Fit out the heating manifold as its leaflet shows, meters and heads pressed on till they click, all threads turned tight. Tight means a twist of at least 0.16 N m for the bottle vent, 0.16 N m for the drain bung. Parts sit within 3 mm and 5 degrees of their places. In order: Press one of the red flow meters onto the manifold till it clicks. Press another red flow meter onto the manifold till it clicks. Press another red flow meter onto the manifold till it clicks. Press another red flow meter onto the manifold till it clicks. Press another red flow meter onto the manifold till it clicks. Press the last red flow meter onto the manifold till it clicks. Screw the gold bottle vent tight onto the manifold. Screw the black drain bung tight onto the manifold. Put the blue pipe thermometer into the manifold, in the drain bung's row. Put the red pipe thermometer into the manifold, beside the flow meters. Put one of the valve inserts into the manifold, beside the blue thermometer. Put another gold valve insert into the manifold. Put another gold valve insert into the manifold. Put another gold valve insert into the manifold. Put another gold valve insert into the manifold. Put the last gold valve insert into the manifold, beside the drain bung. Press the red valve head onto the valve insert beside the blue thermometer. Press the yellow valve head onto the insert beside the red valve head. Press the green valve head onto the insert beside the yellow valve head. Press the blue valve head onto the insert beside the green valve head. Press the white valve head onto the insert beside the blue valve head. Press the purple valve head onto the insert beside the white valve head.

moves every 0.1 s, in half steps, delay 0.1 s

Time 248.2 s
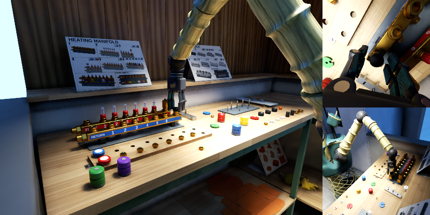C514 R519557487500600499418500557050e554439389

hold
hold
hold
R500498500500500500460
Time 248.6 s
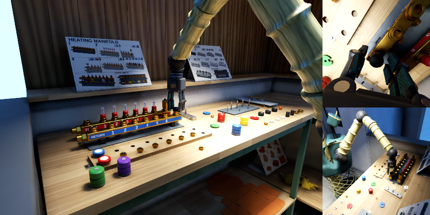C514 R519557487500600500417500555050e554439389

R500498500500500500460
R502500499501500502460
R502500499500500500466
R501500497
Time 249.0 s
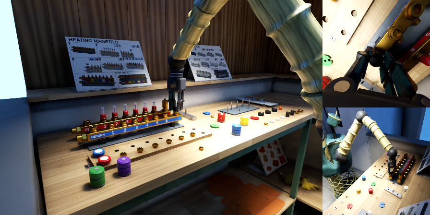C514 R519556487500600500417500555029e555438389

hold
R501500497500524500500
R501500497500566500500e454530469
R501500497500596500500e433546456
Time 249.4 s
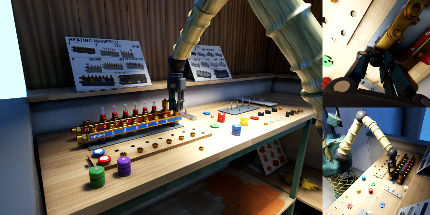C514 R519556487500600500420500561029e553439388

R501500497502604499500
R502500499502604499500e434556458
R502500499500604500500e434562462
R502500499501606497500
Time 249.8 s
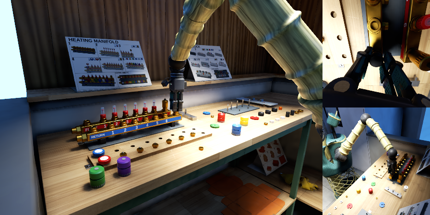C514 R519557487499600500482500598029e540449380

R502500499501606497500e443560470
R502500499502604499500e447562473
R502500499502604499500
R502500499499606498500e454560481
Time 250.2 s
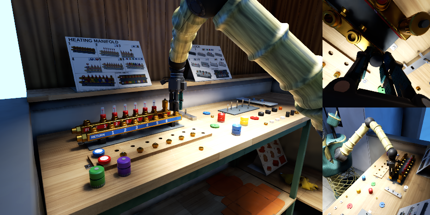C514 R519557487499600500557500582029e529461373

R502500499500606500500
R502500499502604499500e460560484
R502500499501604497500e462562487
R502500499501604497500e466558490
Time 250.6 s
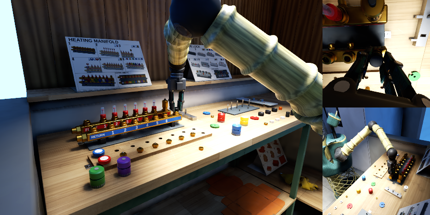C514 R519557487499600500598501518029e520473369

R502500499502604499500e470556492
R502500499502604499500e473554493
R502500499499606498500e475552496
R502500499500606500500e476552498
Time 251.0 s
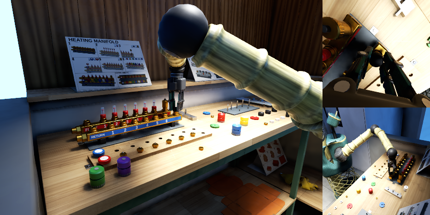C514 R519557487500600500583500444029e514485368

R502500499502604499500
R502500499499604498500e481546499
R502500499500604500500e480550502
R500498500502604499500
